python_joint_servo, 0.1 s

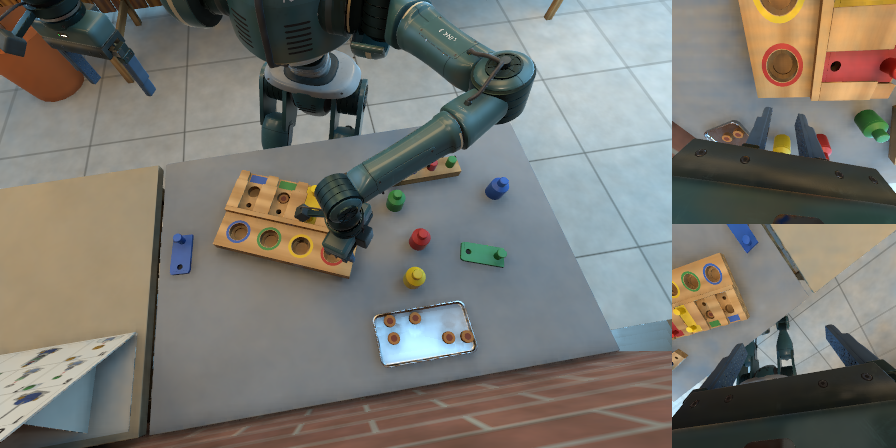R joints 137 49 -106 111 -55 98 -120, 364 -203 315, 0 0 -100, 0 -100 0, 110. L joints 104 49 -113 98 -90 83 -55, 488 287 92, 3 17 -99, -97 22 0, 33. Torso joints 390. Base. Camera 694 323 728, -36 -13 -92, -28 96 -3
right.servo_j([2.386, 0.862, -1.853, 1.943, -0.963, 1.714, -2.091])
right.gripper.move(0.110)
left.servo_j([1.823, 0.850, -1.969, 1.705, -1.572, 1.444, -0.967])
left.gripper.move(0.033)
torso.move(0.390)
base.move(0.000, 0.000, 0.000)

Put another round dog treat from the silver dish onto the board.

right.servo_j([2.387, 0.860, -1.852, 1.940, -0.961, 1.716, -2.092])
left.servo_j([1.821, 0.876, -1.995, 1.582, -1.610, 1.431, -1.107])
